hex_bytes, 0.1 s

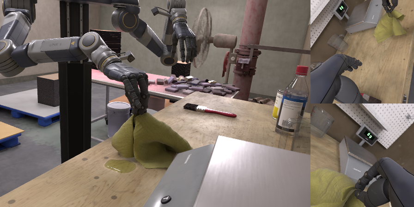R -18 200 608, 32 89 -31, 66 -45 -60, 0, tips 15 33 124, 21 46 124, 8 49 126, -12 47 122, -28 85 110. L 102 102 1006, 0 100 0, -33 0 94, 96, tips 15 12 123, 21 -106 124, 4 -106 125, -13 -107 122, -28 -104 102. Camera 1226, 2 29 96, 100 -8 0

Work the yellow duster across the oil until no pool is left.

79F78D9027A87DA83AFFF800800800800800800800800800800800800800800800800800800800800800000800800800800800800800800800800800800800800800
